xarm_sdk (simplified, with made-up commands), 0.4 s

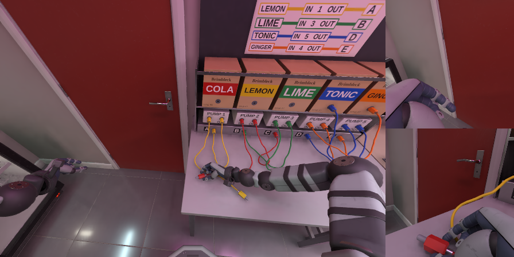R 452 -51 13, -16 71 -68, 93 35 15, 11, tips 14 23 105, 13 56 105, 5 37 62, -8 34 55. L 402 410 189, 53 -37 -77, -57 -82 0, 16, tips 13 -19 104, 13 -60 105, 6 -36 63, -8 -34 55. Base. Head 0 45. Camera 134 1 648, 71 0 -71, 0 -100 0
right.set_servo_cartesian([451.7, -50.6, 13.2, 168.0, -45.6, 119.1])
right.set_gripper_position(114)
right.move_thumb(14.2, 22.9, 104.8)
right.move_index(12.8, 56.1, 105.5)
right.move_middle(5.1, 36.6, 62.3)
right.move_ring(-8.2, 34.0, 55.3)
left.set_servo_cartesian([402.0, 410.2, 188.6, -179.8, -40.1, -35.0])
left.set_gripper_position(169)
left.move_thumb(12.6, -19.3, 104.4)
left.move_index(12.8, -59.8, 105.1)
left.move_middle(5.7, -36.1, 62.6)
left.move_ring(-8.2, -33.8, 55.3)
base.move(0.0, 0.0, 0.0)
head.move(0.1, 45.0)

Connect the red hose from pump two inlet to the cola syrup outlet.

right.set_servo_cartesian([452.0, -50.6, 12.9, 167.9, -45.6, 119.1])
right.set_gripper_position(0)
right.move_thumb(14.2, 38.9, 101.0)
right.move_index(14.8, 40.0, 101.6)
right.move_middle(5.1, 36.7, 60.4)
right.move_ring(-8.2, 34.0, 53.3)
left.set_servo_cartesian([402.2, 410.3, 188.6, -179.9, -40.1, -34.9])
left.move_thumb(12.5, -19.4, 104.4)
left.move_index(12.9, -59.3, 105.1)
left.move_middle(5.6, -36.8, 62.0)
left.move_ring(-8.2, -33.9, 55.6)
base.move(0.1, 0.2, 0.0)
